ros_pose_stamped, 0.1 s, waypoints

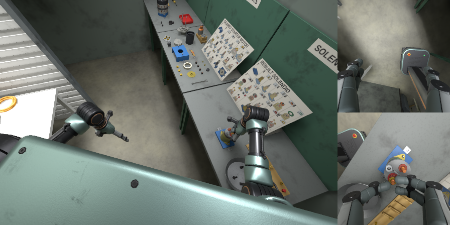R 489 -267 919, 3 0 -100, 96 -28 3, 7, tips 0 -14 130, 12 10 131, -12 9 130. L 293 359 979, 0 0 -100, 0 -100 0, 126, tips 0 75 145, 12 -74 147, -12 -74 147. Base. Camera 118 17 1660, 49 12 -86, 25 -97 0
right_pose: {position: {x: 0.4887, y: -0.2668, z: 0.9188}, orientation: {x: 0.800, y: 0.599, z: 0.011, w: 0.009}}
right_gripper: {position: 0.0068}
right_thumb: {thumb_x: 0.0000, thumb_y: -0.0143, thumb_z: 0.1305}
right_index: {index_x: 0.0115, index_y: 0.0101, index_z: 0.1308}
right_middle: {middle_x: -0.0115, middle_y: 0.0091, middle_z: 0.1299}
left_pose: {position: {x: 0.2931, y: 0.3592, z: 0.9793}, orientation: {x: -1.000, y: -0.001, z: -0.001, w: 0.001}}
left_gripper: {position: 0.1261}
left_thumb: {thumb_x: 0.0000, thumb_y: 0.0751, thumb_z: 0.1454}
left_index: {index_x: 0.0115, index_y: -0.0741, index_z: 0.1465}
left_middle: {middle_x: -0.0115, middle_y: -0.0741, middle_z: 0.1465}
base: {forward: 0.0000, left: 0.0000, turn_left: 0.000}

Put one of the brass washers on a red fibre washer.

right_pose: {position: {x: 0.4886, y: -0.2666, z: 0.9191}, orientation: {x: 0.800, y: 0.599, z: 0.008, w: 0.007}}
right_gripper: {position: 0.0000}
right_thumb: {thumb_x: 0.0000, thumb_y: -0.0119, thumb_z: 0.1294}
right_index: {index_x: 0.0115, index_y: 0.0069, index_z: 0.1291}
right_middle: {middle_x: -0.0115, middle_y: 0.0090, middle_z: 0.1300}
left_pose: {position: {x: 0.2933, y: 0.3591, z: 0.9793}, orientation: {x: -1.000, y: -0.001, z: -0.001, w: 0.002}}
base: {forward: -0.0001, left: 0.0000, turn_left: 0.000}
